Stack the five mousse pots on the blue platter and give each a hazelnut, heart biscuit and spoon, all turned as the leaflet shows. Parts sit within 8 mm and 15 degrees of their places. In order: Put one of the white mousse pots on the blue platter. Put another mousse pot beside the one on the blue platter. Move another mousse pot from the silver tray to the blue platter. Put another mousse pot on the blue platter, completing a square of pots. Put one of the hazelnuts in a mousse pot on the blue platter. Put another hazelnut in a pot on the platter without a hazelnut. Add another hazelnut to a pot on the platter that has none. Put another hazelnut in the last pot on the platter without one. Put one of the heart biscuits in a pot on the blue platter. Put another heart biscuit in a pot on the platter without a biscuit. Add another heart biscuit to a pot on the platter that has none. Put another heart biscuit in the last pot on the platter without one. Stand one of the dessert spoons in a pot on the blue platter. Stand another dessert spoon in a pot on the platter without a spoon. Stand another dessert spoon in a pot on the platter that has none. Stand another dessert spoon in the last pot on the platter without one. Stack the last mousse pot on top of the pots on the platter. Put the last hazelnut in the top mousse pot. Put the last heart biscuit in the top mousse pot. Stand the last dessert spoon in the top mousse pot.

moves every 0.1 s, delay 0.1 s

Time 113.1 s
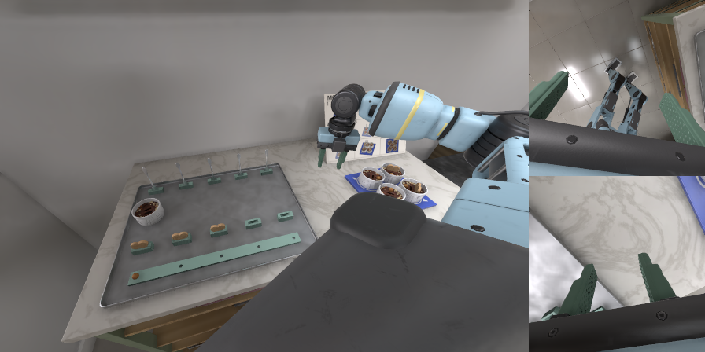C542 R549598368500600500599500489051e612546322 L402551218500600500536500593110e382528151 E461542

R450502482500494500500e474509521
R450503481499494500500
R450503480499494501500
R451505479500493501500
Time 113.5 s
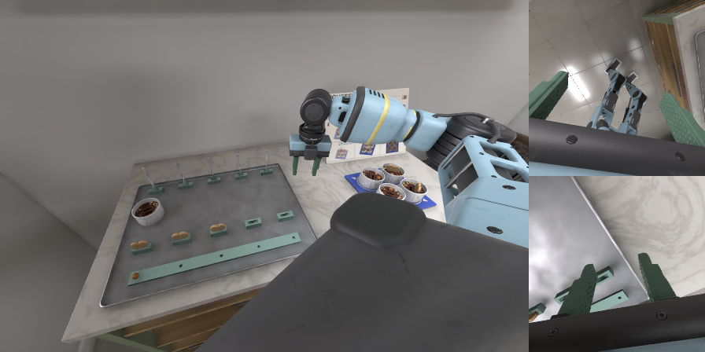C542 R527599359500600499600500498051e599551332 L402551218500600500536500593110e382528151 E461542

R451505479500493500500
R451506478500494500500
R451506478500494500500e459508515
R452508478500494500500
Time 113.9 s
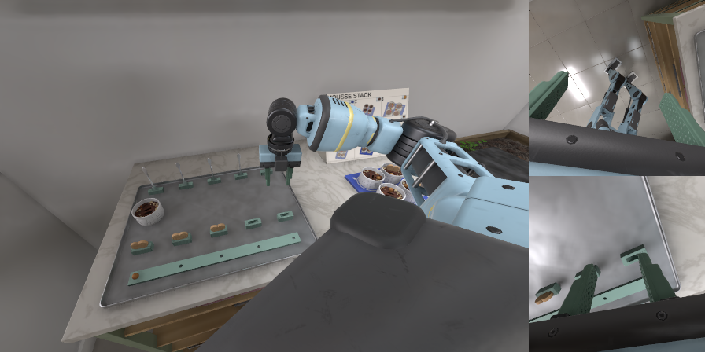C542 R506602350500600500600500508051e582555339 L402551218500600500536500593110e382528151 E461542

R452508478500493500500
R453511477499493500500
R454511477500494501500
R454514477500494501500e456509501
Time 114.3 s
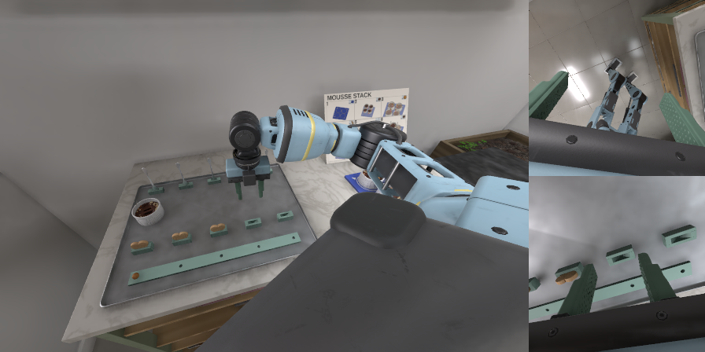C542 R485606340500600500598500517051e562560342 L402551218500600500536500593110e382528151 E461542

R456516477500494500500e456508499
R460519479500494500500e460510496
R466522481500495501500
R477520488500497501500
